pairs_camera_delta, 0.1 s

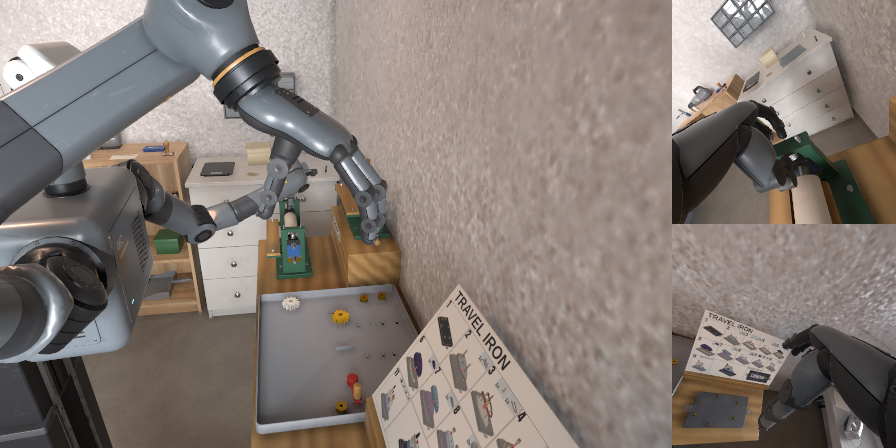R -19 -11 445, -1 90 44, 98 10 -18, 96, tips 17 -13 122, 29 106 123, 6 107 125, -18 107 121. L -176 -79 1537, -1 86 52, 35 49 -80, 16, tips 17 -24 107, 26 -69 109, 6 -44 70, -13 -40 63. Base. Camera 775, 1 -90 -44

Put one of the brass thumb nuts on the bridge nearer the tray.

R: position x=+0 y=+0 z=+0 thumb thumb_x=+0 thumb_y=+0 thumb_z=+0 ring ring_x=+0 ring_y=+0 ring_z=+0 | L: position x=+0 y=+0 z=+0 grip=-1 thumb thumb_x=+0 thumb_y=+0 thumb_z=+0 index index_x=+0 index_y=+0 index_z=+0 middle middle_x=+0 middle_y=+1 middle_z=+4 ring ring_x=+0 ring_y=-1 ring_z=+3 | base forward=+0 left=+0 turn_left=+0.0
